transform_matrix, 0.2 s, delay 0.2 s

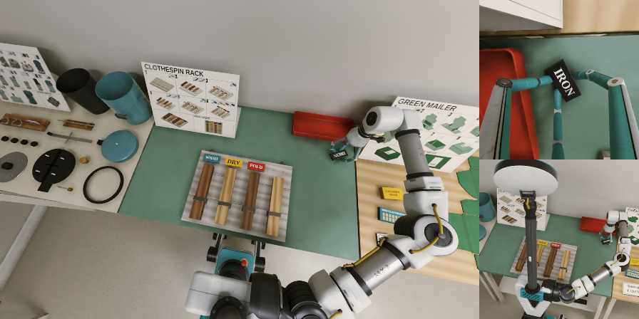R 705 -401 832, 1 0 -100, -85 52 -1, 33, tips 0 -20 197, 29 16 200, -15 5 198. Base. Camera 281 2 1634, 35 7 -93, 18 -98 -1
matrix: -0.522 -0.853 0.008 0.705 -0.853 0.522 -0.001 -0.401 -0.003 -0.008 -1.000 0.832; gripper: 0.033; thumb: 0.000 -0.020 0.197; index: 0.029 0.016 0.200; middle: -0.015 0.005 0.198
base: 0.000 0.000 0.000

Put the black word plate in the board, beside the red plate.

matrix: -0.422 -0.906 0.005 0.698 -0.906 0.422 0.000 -0.389 -0.002 -0.005 -1.000 0.878; gripper: 0.018; thumb: 0.000 -0.017 0.196; index: 0.013 0.004 0.196; middle: -0.005 0.010 0.196
